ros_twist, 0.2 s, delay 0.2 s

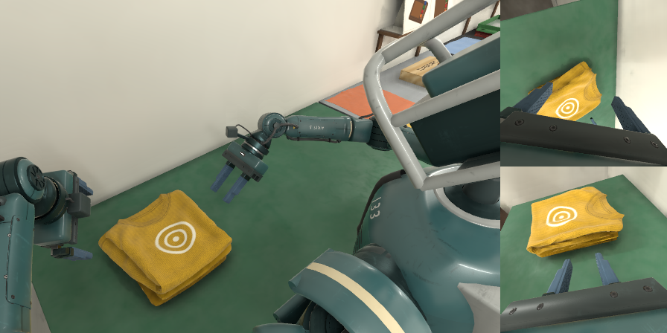R 499 69 74, 1 78 -62, 100 -2 0, 44. L 499 373 181, 38 -31 -87, 76 -43 49, 110. Base. Camera -24 410 638, 61 -50 -62, -65 -76 -1

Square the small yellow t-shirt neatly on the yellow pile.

right_twist: {linear: {x: 0.014, y: -0.004, z: 0.035}, angular: {x: 0.00, y: 0.01, z: -0.05}}
right_gripper: {position: 0.034}
left_twist: {linear: {x: 0.007, y: 0.029, z: -0.018}, angular: {x: -0.29, y: -0.35, z: -0.49}}
left_gripper: {position: 0.110}
cmd_vel: {linear: {x: 0.000, y: 0.000}, angular: {z: 0.00}}
